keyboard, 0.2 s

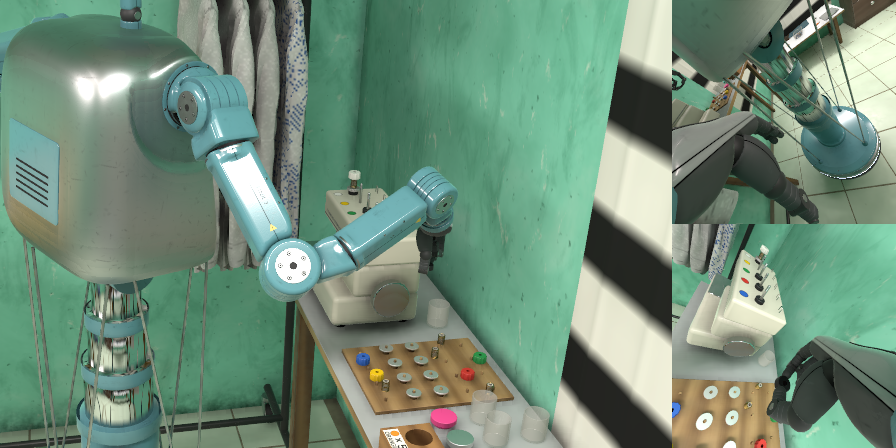R 224 788 1640, 1 100 0, 34 0 94, 7, tips 18 31 106, 18 62 108, 6 45 63. L -458 923 1982, -7 100 6, -62 -9 78, 96, tips 15 12 123, 21 -106 124, 4 -106 125. Base. Camera 1752, 3 40 92, 100 -6 0

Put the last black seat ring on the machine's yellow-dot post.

R> a19 r26 w33 e3 x7
